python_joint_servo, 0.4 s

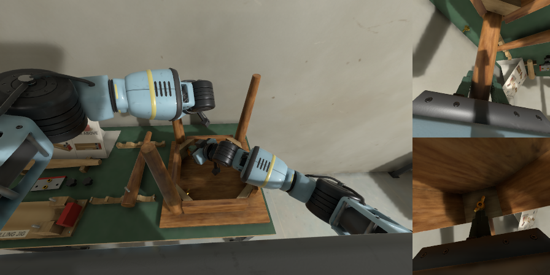R joints 66 20 -68 91 28 -40 25, 570 43 92, 57 59 -57, -71 70 1, 0. L joints 118 6 -108 76 56 -97 117, 631 104 249, 53 53 -66, -71 70 0, 37. Torso joints 444. Base. Camera 169 -3 615, 66 -3 -75, -5 -100 0
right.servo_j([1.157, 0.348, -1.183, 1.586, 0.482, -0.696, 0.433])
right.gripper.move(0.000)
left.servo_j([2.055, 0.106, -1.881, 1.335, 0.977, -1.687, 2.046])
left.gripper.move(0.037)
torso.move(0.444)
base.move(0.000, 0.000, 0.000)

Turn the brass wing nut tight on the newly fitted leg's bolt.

right.servo_j([1.143, 0.347, -1.201, 1.459, 0.524, -0.570, 0.365])
left.servo_j([2.044, 0.106, -1.880, 1.331, 0.984, -1.675, 2.044])
left.gripper.move(0.027)
